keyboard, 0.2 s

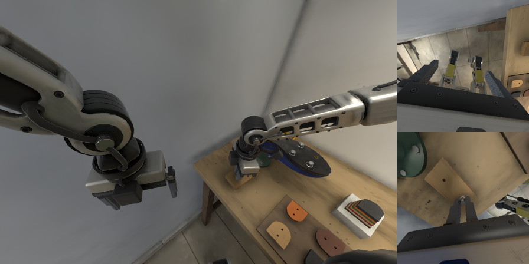R 144 445 265, 0 100 0, 5 0 -100, 13. L -115 309 128, 0 100 0, 98 0 21, 110. Base. Camera 491, 0 67 74, 100 0 0

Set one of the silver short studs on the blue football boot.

R> d2 r33 q8 x13
